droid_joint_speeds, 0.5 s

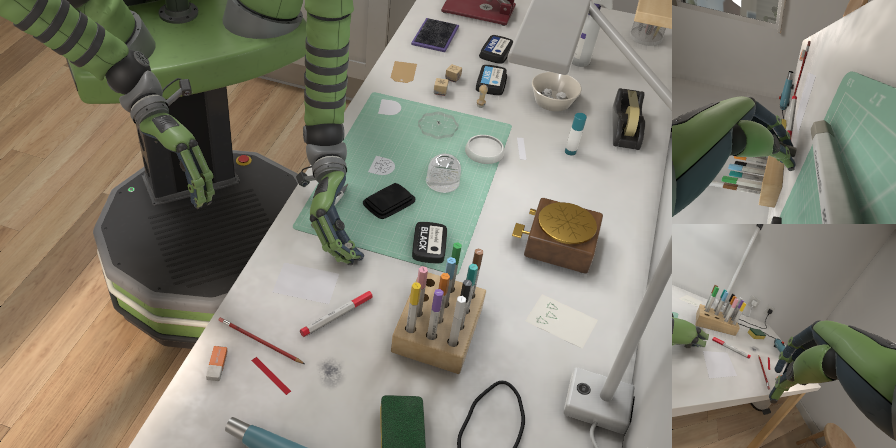R joints 28 37 38 140 13 -58 -48, 598 -140 152, 49 9 -87, 85 15 50, 26, tips 15 21 147, 24 61 144, 6 61 144. L joints -20 63 -19 116 -3 -69 -50, 710 111 17, 75 26 -61, -55 75 -36, 1, tips 14 -33 147, 23 -54 144, 6 -44 143. Torso joints 433. Camera 1614 -342 1097, -64 30 -70, 40 92 2

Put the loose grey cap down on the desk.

[0.00, 0.00, 0.00, 0.00, 0.00, 0.00, 0.00, 0.78, 0.000, 0.000, 0.000, 0.000, 0.000, 0.000, 0.000, 0.000, 0.000, 0.01, 0.01, 0.00, -0.01, 0.00, -0.01, 0.00, 1.00, 0.001, -0.007, 0.000, 0.000, 0.000, 0.001, -0.001, 0.004, -0.002, 0.000]
